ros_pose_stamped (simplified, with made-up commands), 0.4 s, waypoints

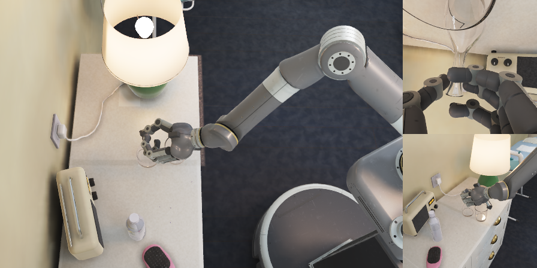R 534 620 151, 44 73 -52, -88 47 -8, 22, tips 0 -47 176, 30 -20 143, 0 -2 167, -30 -20 143. Camera 33 813 1423, 33 -26 -91, -48 -87 8
pose: {position: {x: 0.5336, y: 0.6202, z: 0.1511}, orientation: {x: -0.465, y: 0.737, z: 0.221, w: 0.438}}
gripper: {position: 0.0217}
thumb: {thumb_x: 0.0000, thumb_y: -0.0468, thumb_z: 0.1763}
index: {index_x: 0.0303, index_y: -0.0203, index_z: 0.1433}
middle: {middle_x: 0.0000, middle_y: -0.0018, middle_z: 0.1672}
ring: {ring_x: -0.0303, ring_y: -0.0203, ring_z: 0.1433}

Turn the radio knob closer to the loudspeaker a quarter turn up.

pose: {position: {x: 0.5335, y: 0.6194, z: 0.1498}, orientation: {x: -0.465, y: 0.737, z: 0.220, w: 0.437}}
gripper: {position: 0.0385}
thumb: {thumb_x: 0.0000, thumb_y: -0.0602, thumb_z: 0.1760}
index: {index_x: 0.0303, index_y: -0.0204, index_z: 0.1440}
middle: {middle_x: 0.0000, middle_y: 0.0003, middle_z: 0.1705}
ring: {ring_x: -0.0303, ring_y: -0.0204, ring_z: 0.1440}
